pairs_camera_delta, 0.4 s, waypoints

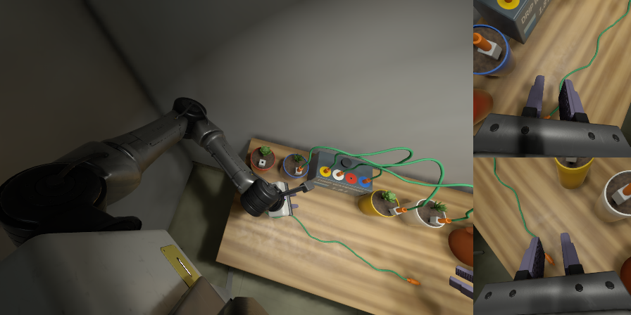R 606 329 486, -43 -20 88, 75 -61 24, 27. L 173 140 578, 67 22 71, 7 93 -36, 25. Head 45 69. Camera 731, 0 -36 -93

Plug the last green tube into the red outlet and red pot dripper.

R: position x=-14 y=+40 z=+20 rotation rx=-11.1 ry=+6.6 rz=-16.0 grip=-2 | L: position x=-55 y=+23 z=+20 rotation rx=+0.9 ry=-9.7 rz=+22.1
